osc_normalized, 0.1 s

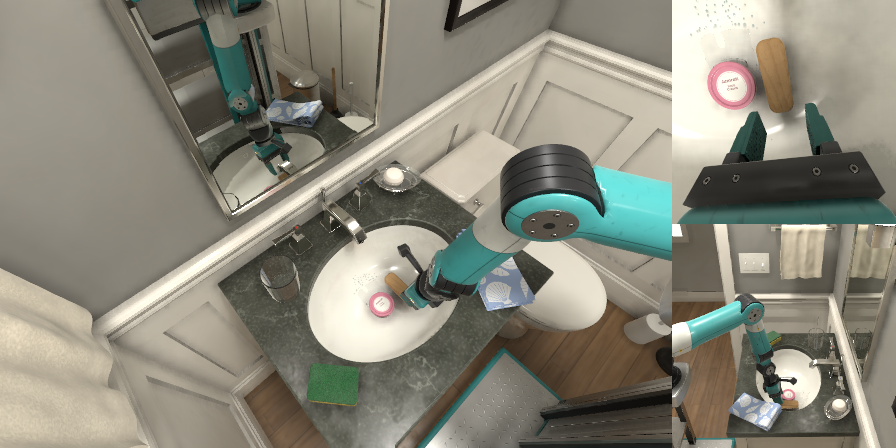R 623 92 777, 28 -9 -95, -1 -100 9, 50. Camera 485 437 1567, 46 -34 -82, -65 -76 -4

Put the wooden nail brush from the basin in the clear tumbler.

[0.000, 0.000, 0.000, 0.000, 0.000, 0.000, -0.06]
